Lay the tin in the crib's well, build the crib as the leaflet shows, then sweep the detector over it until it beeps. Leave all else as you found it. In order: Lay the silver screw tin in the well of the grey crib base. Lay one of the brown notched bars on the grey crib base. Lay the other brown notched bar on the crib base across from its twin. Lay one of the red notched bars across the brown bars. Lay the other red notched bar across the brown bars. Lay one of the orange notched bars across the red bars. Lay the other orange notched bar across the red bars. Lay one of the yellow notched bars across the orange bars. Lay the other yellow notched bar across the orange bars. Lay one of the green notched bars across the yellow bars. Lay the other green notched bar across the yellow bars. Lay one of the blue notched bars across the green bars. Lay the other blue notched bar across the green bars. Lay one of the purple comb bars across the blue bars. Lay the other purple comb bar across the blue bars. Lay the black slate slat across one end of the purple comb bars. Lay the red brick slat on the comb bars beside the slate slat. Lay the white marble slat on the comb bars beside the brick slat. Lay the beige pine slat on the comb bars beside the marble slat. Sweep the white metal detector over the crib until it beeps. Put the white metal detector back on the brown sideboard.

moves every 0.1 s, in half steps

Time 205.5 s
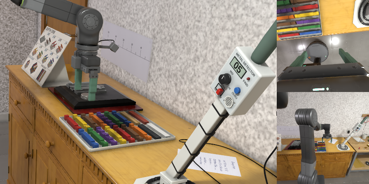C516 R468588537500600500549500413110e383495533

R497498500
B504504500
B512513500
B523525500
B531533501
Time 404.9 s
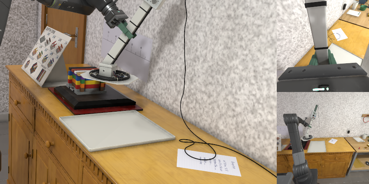C516 R502552635572564474466500406028e394502588

hold
hold
hold
hold
hold
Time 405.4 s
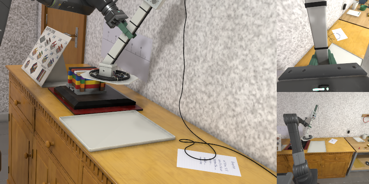C516 R502552635572564474466500406028e394502588

hold
hold
hold
hold
hold
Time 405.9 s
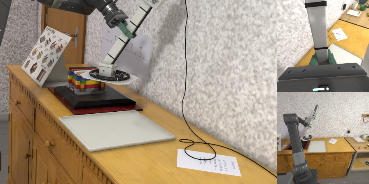C516 R502552635572564474466500406028e394502588

hold
hold
hold
hold
hold
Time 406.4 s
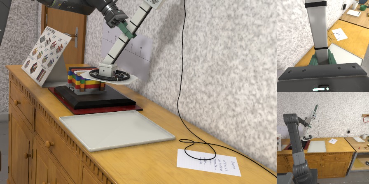C516 R502552635572564474466500406028e394502588

hold
hold
R491494506
R485494517
R476494532
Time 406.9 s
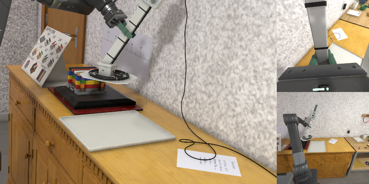C516 R501552637572565474466500406028e393502589

R468494544
R465494553
R465496553
R466494552
R464494551
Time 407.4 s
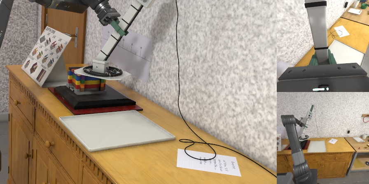C516 R493552651572565474466500406028e392505596

R464494551
R466494552
R466496552
R466494552
R467494550
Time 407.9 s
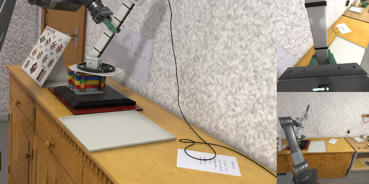C516 R483552666572565474466500406028e390509605

R467494550
R466494552
R466494552
R464494551
R467494550
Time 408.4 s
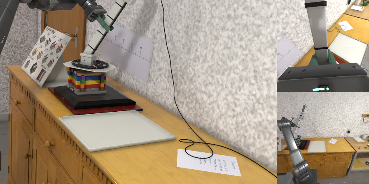C516 R475552681572565474466500406028e389516616

R468494548
R469494547
R475494534
R483494520
R491494506
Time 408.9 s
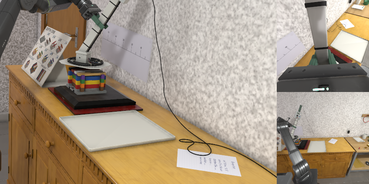C516 R468552692572565474466500406028e387523625

R496494500
hold
hold
hold
R504494486
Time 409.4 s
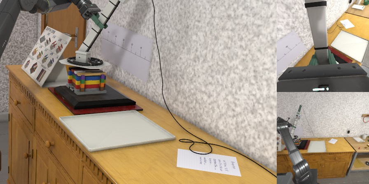C516 R468552693572564474466500406028e387523625

R513494471
R525492447
R536492426
R551492402
R560494384
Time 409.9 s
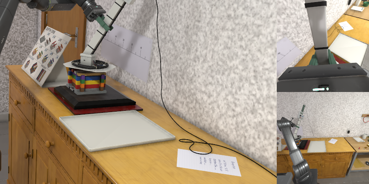C516 R477552677572564474466500406028e389513613

R562494376
R561494373
R561494373
R561494373
R560494372
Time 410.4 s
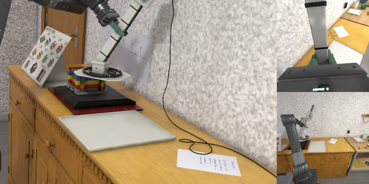C516 R495553643572564474467500406028e391503591

R560494372
R560496372
R557496373
R555496372
R555496372
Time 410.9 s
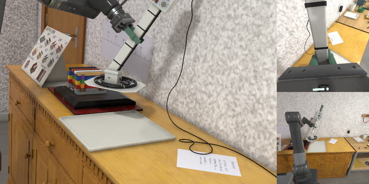C516 R512553608572564475467500406028e393498576

R555498372
R555500372
R554500371
R554500371
R552500370
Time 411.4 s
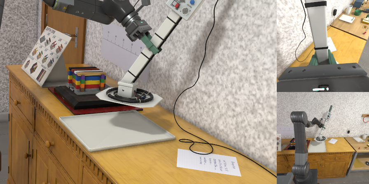C516 R527555573572565475467500406028e398498566

R551500372
R549502371
R547504369
R547506369
R545508370
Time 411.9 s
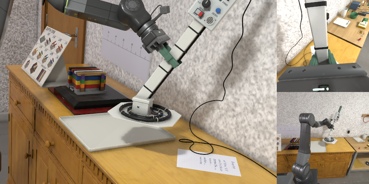C516 R541558537572565475467500406028e409502557

R542512371
R539512371
R533514382500504500500
R527514395500512500500
R521514409500522500500
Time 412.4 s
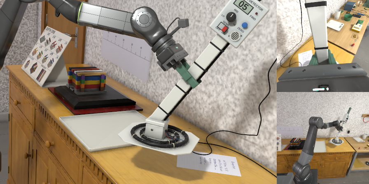C516 R552564504571565472463500407028e423510546

R514514420498532499500
R509516424499536497500
R507518424500536500500
R505524428499536502500
R502530431498538499500
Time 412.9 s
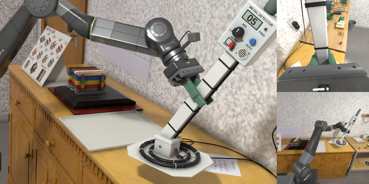C516 R555570483559565453437500422028e435520540

R498538435498536499500
R492544441501534503500
R489554456501532503500
R488556469500526500500
R491546485499514502500
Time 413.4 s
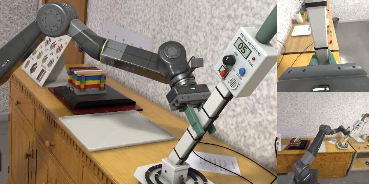C516 R554586467540564434414501448028e445531535

R492530498
R495518504
R498512503
R496510502
R496506502
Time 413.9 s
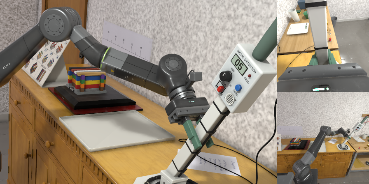C516 R554593466538564434414500450028e447534534

R495502504
R495500504
hold
hold
hold
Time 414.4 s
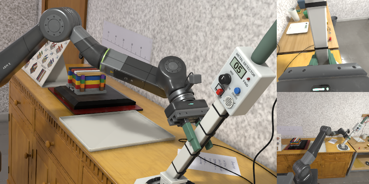C516 R554594466539564434414500450028e447534534

R496494502
hold
hold
hold
hold
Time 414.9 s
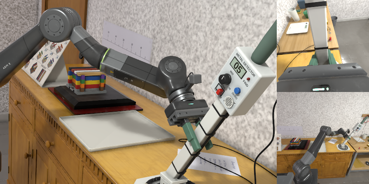C516 R554594466539564434414500450028e447534534

hold
hold
hold
R497498501500500500532
hold
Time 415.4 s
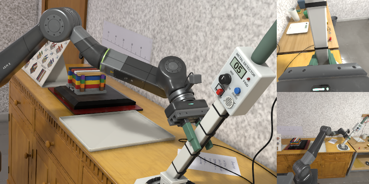C516 R554594466539564434414500450028e447534534

hold
hold
hold
hold
R496498502
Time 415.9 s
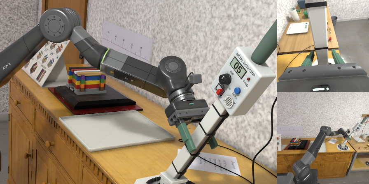C516 R554594466539564434414500450060e447534534

R493492507
R488486516
R480472528
R472458542
R465444553
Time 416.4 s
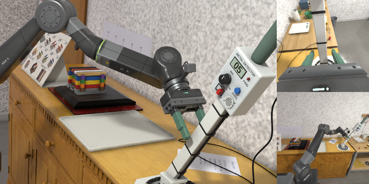C516 R549587473539564434414500450060e443528537

R462440559
R465444553
R471456543
R479470530
R487482518
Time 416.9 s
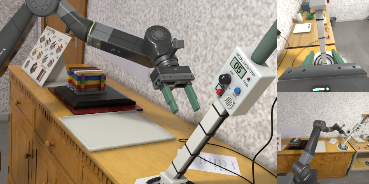C516 R542576485539564434414500450060e433518544

R492490509
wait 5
R496496502
hold
hold
R496498502
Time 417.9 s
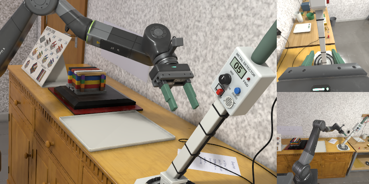C516 R542575486538565434414500450060e433517545

hold
hold
hold
hold
hold
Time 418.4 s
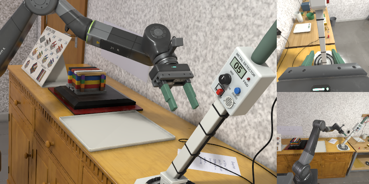C516 R542575486538565434414500450060e432517545

hold
hold
hold
hold
hold
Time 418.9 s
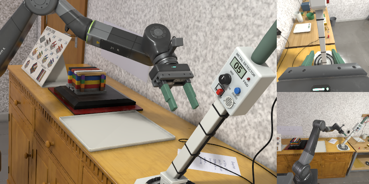C516 R542575486538565434414500450060e432517545

done
